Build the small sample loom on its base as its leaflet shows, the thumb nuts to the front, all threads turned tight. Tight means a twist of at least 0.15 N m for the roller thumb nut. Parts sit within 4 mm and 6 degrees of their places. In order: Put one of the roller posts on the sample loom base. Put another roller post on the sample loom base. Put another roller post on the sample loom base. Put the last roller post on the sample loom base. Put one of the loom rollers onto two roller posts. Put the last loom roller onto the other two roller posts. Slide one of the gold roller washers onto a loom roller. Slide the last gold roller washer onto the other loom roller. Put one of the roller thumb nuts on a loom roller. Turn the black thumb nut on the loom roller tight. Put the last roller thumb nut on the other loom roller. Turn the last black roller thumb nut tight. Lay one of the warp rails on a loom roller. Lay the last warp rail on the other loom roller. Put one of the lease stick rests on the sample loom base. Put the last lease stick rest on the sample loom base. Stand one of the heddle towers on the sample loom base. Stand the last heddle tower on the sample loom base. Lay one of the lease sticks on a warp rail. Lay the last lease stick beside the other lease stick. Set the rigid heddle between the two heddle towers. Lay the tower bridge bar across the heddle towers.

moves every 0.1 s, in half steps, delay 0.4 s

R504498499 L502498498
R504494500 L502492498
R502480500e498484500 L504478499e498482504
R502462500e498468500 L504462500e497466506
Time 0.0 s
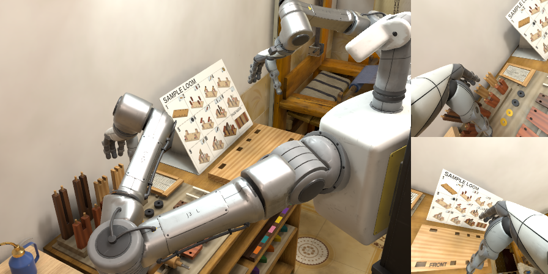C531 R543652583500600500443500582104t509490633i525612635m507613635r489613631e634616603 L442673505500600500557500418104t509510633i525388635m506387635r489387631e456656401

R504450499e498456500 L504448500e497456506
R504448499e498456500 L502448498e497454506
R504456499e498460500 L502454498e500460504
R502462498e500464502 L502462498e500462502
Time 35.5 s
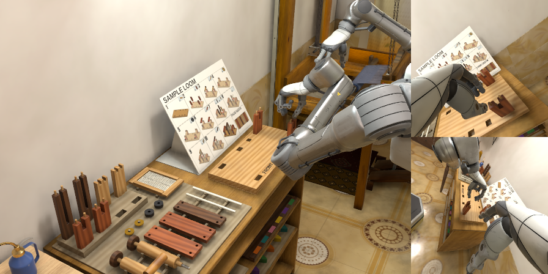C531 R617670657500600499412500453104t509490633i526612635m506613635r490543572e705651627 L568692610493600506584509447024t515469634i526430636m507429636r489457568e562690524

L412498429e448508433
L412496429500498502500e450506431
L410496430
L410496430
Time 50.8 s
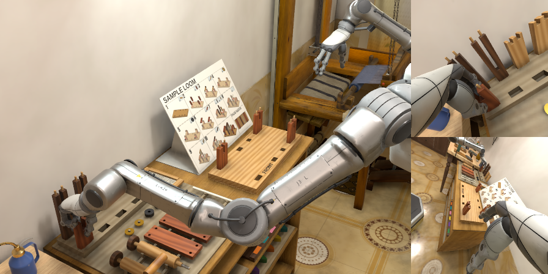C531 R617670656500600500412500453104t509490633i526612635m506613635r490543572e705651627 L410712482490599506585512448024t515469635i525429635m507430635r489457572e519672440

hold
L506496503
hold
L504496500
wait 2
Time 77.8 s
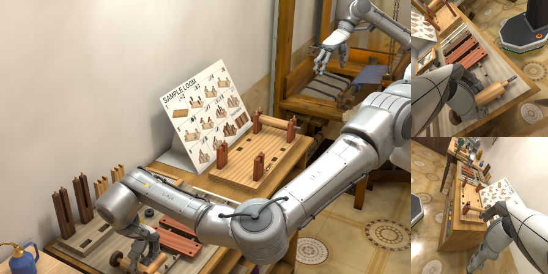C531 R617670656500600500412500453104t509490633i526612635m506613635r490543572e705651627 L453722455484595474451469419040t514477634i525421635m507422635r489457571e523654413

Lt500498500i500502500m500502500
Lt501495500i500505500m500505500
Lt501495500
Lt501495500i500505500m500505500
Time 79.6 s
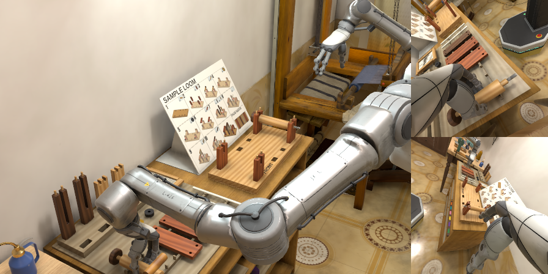C531 R617670656500600500412500453104t509490633i526612635m506613635r490543572e705651627 L453717455483595474451469419026t515470634i525428635m507427635r489456565e523651411

L537420557t500485496r500499498
L551452575t500485496r499498499
L560478588t500485496
L563494594t500485496
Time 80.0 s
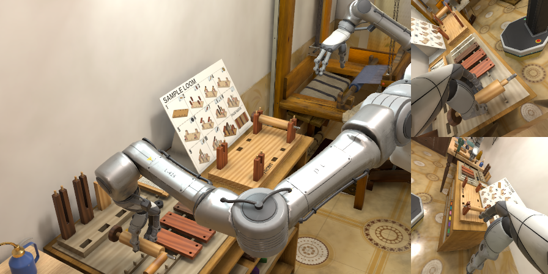C531 R617670656500600499412500453104t509490633i526612635m506613635r490543572e705651627 L456697459483595474451468419026t515470634i525428635m507428635r489455562e522641408

L561496594t500485496
L561498594t500485496
L563498596t500485496
L563498594t500485496
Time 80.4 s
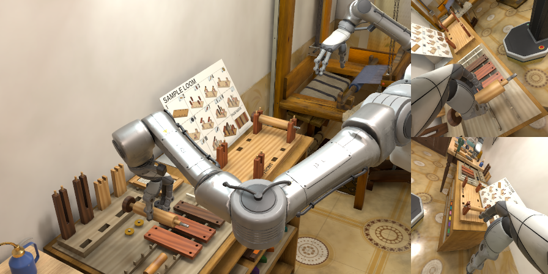C531 R617670656500600500412500453104t509490633i526612635m506613635r490543572e705651627 L465689473483595473451468419026t515470634i525428635m507428635r489453560e521640409

L563496594t500485496
L563496594t500485496
L563498596502502498500t500485496
L563498596t500485496
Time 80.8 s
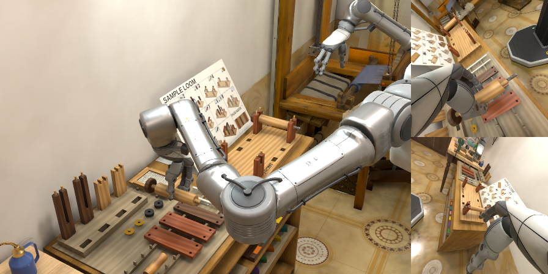C531 R617670656500600500412500453104t509490633i526612635m506613635r490543572e705651627 L479689495483595473451468419026t515470634i525428635m507428635r488453560e516643418

L563498596t500485496
L563496594t499485496
L563496594t499485496
L563498594t499485496
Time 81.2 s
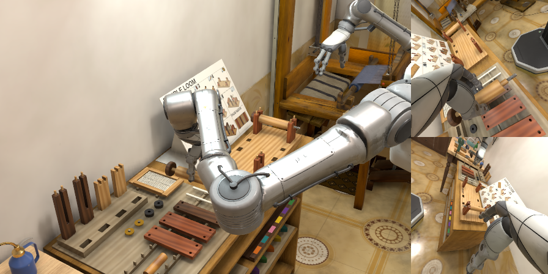C531 R617670656500600500412500453104t509490633i526612635m506613635r490543572e705651627 L491689515483595472450468420026t515470634i525428635m507428635r488453560e511648431

L563498594t499485496
L563496594t499485496e500534601
L561496592t499485496e505532603
L561500592t499485496
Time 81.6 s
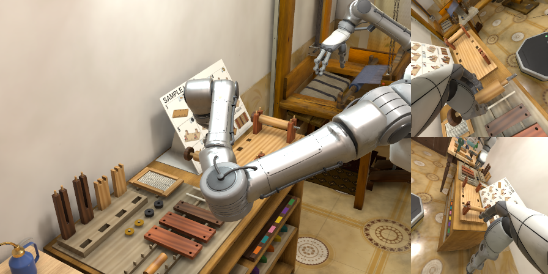C531 R617670656500600500412500453104t509490633i526612635m506613635r490543572e705651627 L504689535484595473450468420026t515470634i525428635m507428635r488453560e507654449

L558506586t499485496
L541524561t499485496
L522538533t499485496
L509528509t499485496
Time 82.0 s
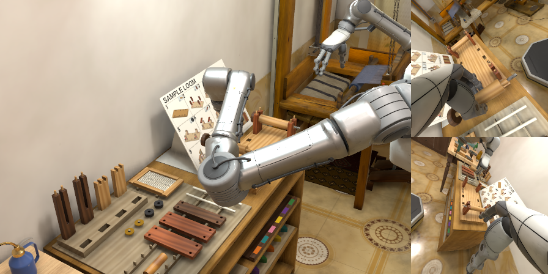C531 R617670656500600500412500453104t509490633i526612635m506613635r490543572e705651627 L517689556484595473450468420026t515470634i525428635m507428635r488453560e508660471

Lt499485496
Lt499485496
L502498498502500500500t499485496
L502500498t499485496
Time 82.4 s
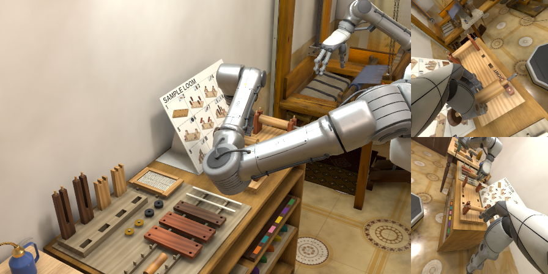C531 R617670656500600499412500453104t509490633i526612635m506613635r490543572e705651627 L524694567484595473450468420026t515470634i525428635m507428635r488453560e511664479

L500510496504500502500t498485496
L499518496505500505500t498485496
L499516496503500504500t498485496
L500510498t498485496
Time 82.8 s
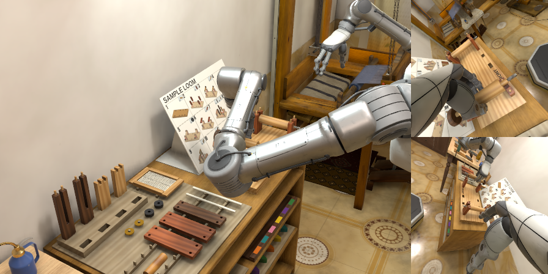C531 R617670656500600499412500453104t509490633i526612635m506613635r490543572e705651627 L524695567484595474450469419026t515470634i525428635m507428635r488453560e511665479

L502508498t498485496
L502510498t498485496
L500518498t498485496
L500526498t498485495
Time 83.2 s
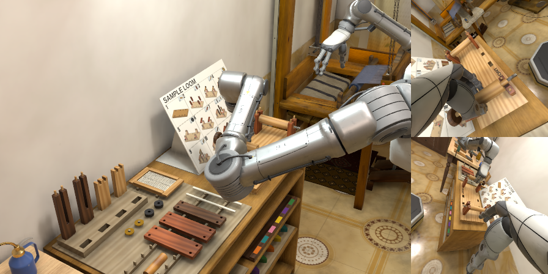C531 R617670656500600499412500453104t509490633i526612635m506613635r490543572e705651627 L524698567481595476451470419026t515470634i525428635m507428635r488453560e511666477

L500530496t498485496
L502528498t498485496
L500528498t498485496
L500526498t498485496
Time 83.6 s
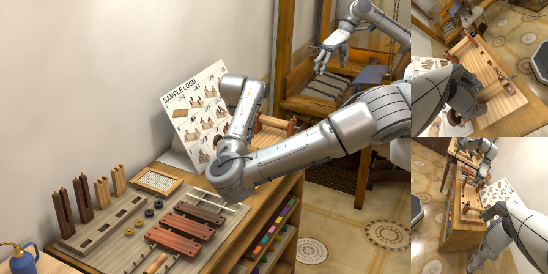C531 R617670656500600499412500453104t509490633i526612635m506613635r490543572e705651627 L524702567481595476451469419026t515470634i525428635m507428635r488453560e512668476

L502516498t498485496
L502504498t498485496
Lt498485496
Lt498484496
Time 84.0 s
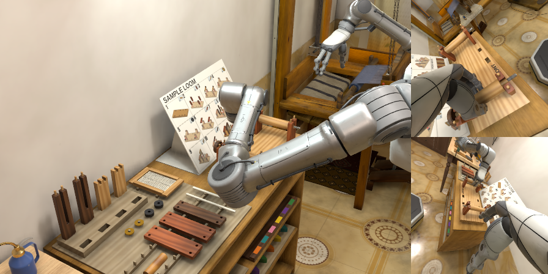C531 R617670656500600499412500453104t509490633i526612635m506613635r490543572e705651627 L524707567481595476451469419026t515470634i525428635m507428635r488453560e514670475

L500500498t498488497i499505499m500506498
Lt499496499i500502499m500502499
Lt500501500i500499500m500499500
hold
L500494498t500501500i500499500m500499500
L502474498i500499500m500499500
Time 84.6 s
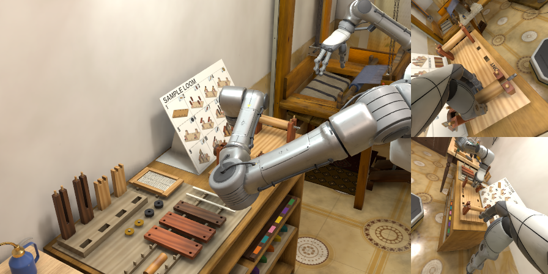C531 R617670656500600499412500453104t509490633i526612635m506613635r490543572e705651627 L524710567481595476451470419028t515471634i525427635m507427635r488453560e514671475

L502448498t500503500i500497500m500497500
L500428498t499504500i500496500m500496500
L495422493500498500500r500501501
L467442474504492499500r500502505
L436468450506484497500r501503507e489486442
